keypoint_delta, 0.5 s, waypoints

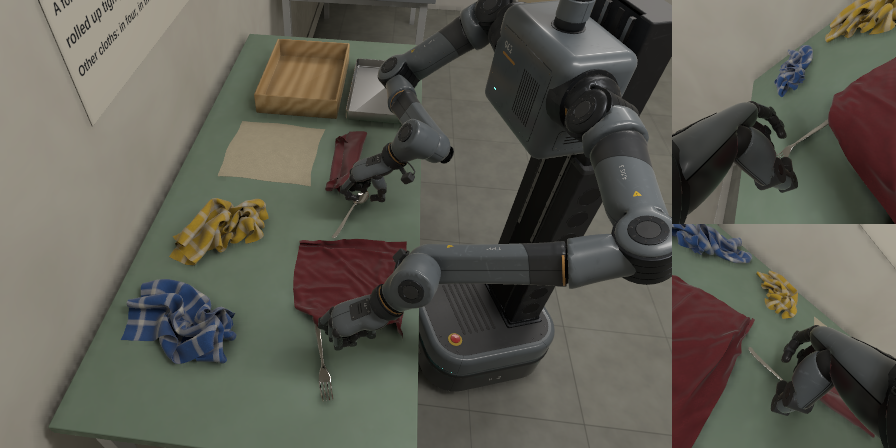R 76 871 893, 0 100 0, -98 0 21, 15, tips 17 26 107, 26 70 109, 6 44 75, -13 41 66. L 31 869 505, -1 100 0, 100 1 10, 16, tips 17 -24 108, 26 -70 109, 6 -44 75, -13 -41 67. Base. Camera 963, 1 73 68, 100 -1 0

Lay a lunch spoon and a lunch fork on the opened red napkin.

R490511523496500498506500502t500501500i499493500m500500499r500500500 L478510497494501499505501500t500497500i500506500m500500501r500501500 B500500500
